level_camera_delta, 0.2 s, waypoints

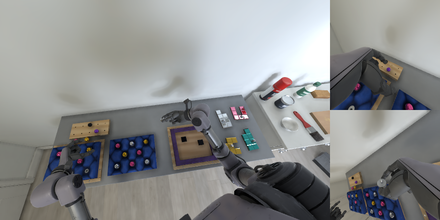R -7 629 255, -92 19 -35, -6 80 59, 12, tips 15 28 124, 22 65 126, 5 45 64, -12 42 57, -28 39 52. L -416 620 100, 33 76 55, 84 3 -54, 49, tips 15 -3 124, 24 -90 126, 5 -44 74, -11 -40 66, -27 -37 60. Base. Camera 802, 0 89 45, 100 0 0

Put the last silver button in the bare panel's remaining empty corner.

R475495483474500511488t501507499i499493498m500500500r500499501l500499501 L547496509518512489493t500494500i500505500m500500500r500500500l500500499 B500500500
